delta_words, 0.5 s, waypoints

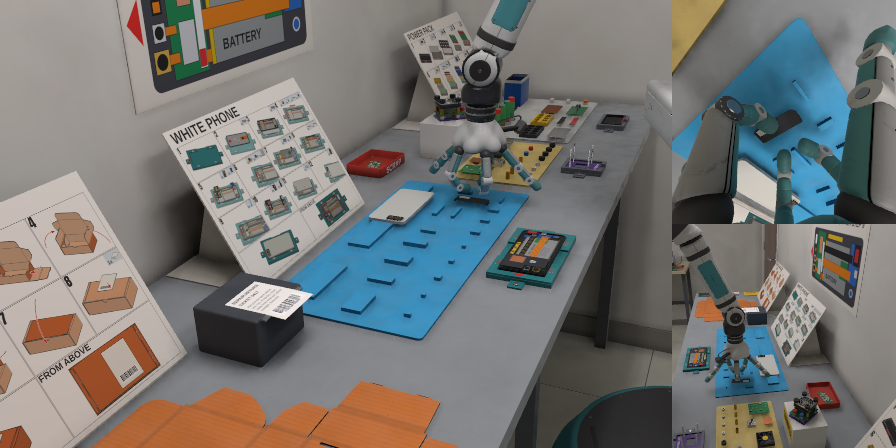R 258 541 1405, -2 100 1, -51 0 -86, 34, tips 0 -25 133, 111 -36 131, 15 20 133, -15 20 133, -113 -37 129. Base. Camera 576, -2 39 92, 100 6 0

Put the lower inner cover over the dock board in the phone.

R right 1 down 29 tipaway 0 close 1t500500500i502499498m500500500r500500500l500500500 B500500500
